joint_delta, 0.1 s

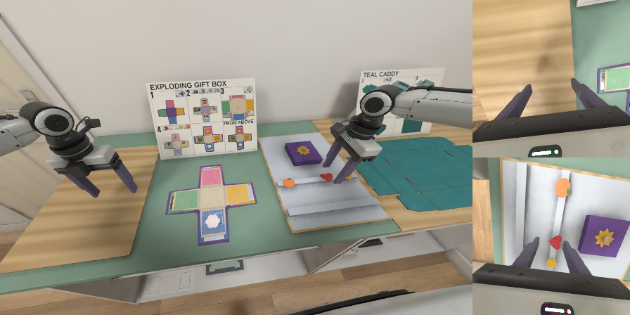R joints 111 68 -122 98 96 -76 -60, 451 -404 69, 1 1 -100, 100 -4 1, 62. L joints 84 53 -88 89 87 -87 34, 507 314 64, 0 0 -100, -4 -100 0, 104. Torso joints 383. Base. Head -10 45. Camera 150 -14 505, 70 -12 -71, -17 -98 0

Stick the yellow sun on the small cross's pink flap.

R514521470429510506405500 B500500500
